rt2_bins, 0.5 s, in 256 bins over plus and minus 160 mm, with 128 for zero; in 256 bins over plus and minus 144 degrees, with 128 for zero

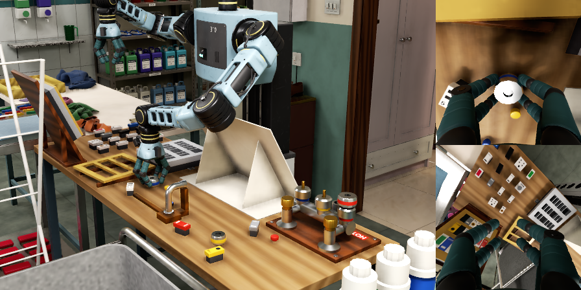R 321 -401 354, 0 0 -100, -71 71 0, 27, tips 19 -22 131, 19 22 131, -19 22 131, -19 -22 131. L 351 14 19, 0 0 -100, -98 -19 0, 29, tips 19 22 130, 19 -23 131, -19 -22 131, -19 22 130. Base. Camera 1011 1592 684, -47 -83 -31, -87 50 -1

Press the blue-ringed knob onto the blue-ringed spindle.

0 128 128 128 128 128 128 193 128 128 128 128 128 128 128 128 128 128 128 128 128 128 138 128 128 128 226 128 128 128 128 129 128 128 129 128 128 127 128 128 128 128
